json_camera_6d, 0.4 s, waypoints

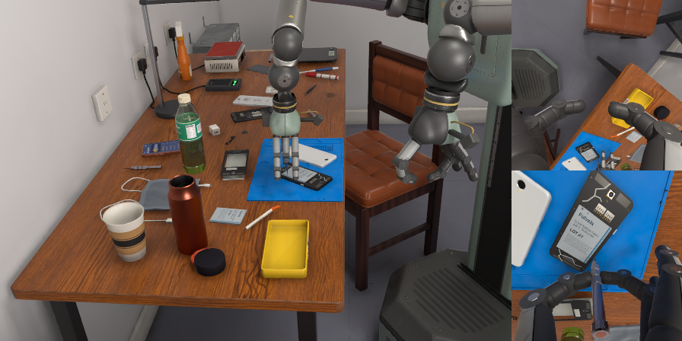R 81 -29 1457, 5 86 50, -3 50 -86, 5, tips 0 -13 129, 23 81 144, 0 10 131, -23 81 144. L 310 21 1030, -9 90 42, -92 9 -38, 26, tips 0 23 129, 23 -102 129, 0 -21 131, -23 -102 129. Base. Camera 770, -8 -87 -49
{"right": {"position": [0.081, -0.029, 1.457], "rotation": [0.998, -0.029, -0.057, -0.035, 0.503, -0.863], "gripper": 0.005, "thumb": [0.000, -0.013, 0.129], "index": [0.023, 0.081, 0.144], "middle": [0.000, 0.010, 0.131], "ring": [-0.023, 0.081, 0.144]}, "left": {"position": [0.310, 0.021, 1.030], "rotation": [0.375, 0.423, -0.824, -0.923, 0.087, -0.375], "gripper": 0.026, "thumb": [0.000, 0.023, 0.129], "index": [0.023, -0.102, 0.129], "middle": [0.000, -0.021, 0.131], "ring": [-0.023, -0.102, 0.129]}, "base": [0.000, 0.000, 0.000]}

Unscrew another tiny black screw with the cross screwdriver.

{"right": {"position": [0.079, -0.030, 1.459], "rotation": [0.538, 0.404, -0.740, -0.840, 0.328, -0.431], "gripper": 0.000, "thumb": [0.000, 0.008, 0.113], "index": [0.023, 0.082, 0.144], "middle": [0.000, -0.023, 0.099], "ring": [-0.023, 0.082, 0.144]}, "left": {"position": [0.310, 0.021, 1.030], "rotation": [0.377, 0.432, -0.819, -0.922, 0.093, -0.376], "gripper": 0.027, "thumb": [0.000, 0.024, 0.129], "index": [0.023, -0.102, 0.129], "middle": [0.000, -0.021, 0.131], "ring": [-0.023, -0.102, 0.129]}, "base": [0.000, 0.000, 0.000]}
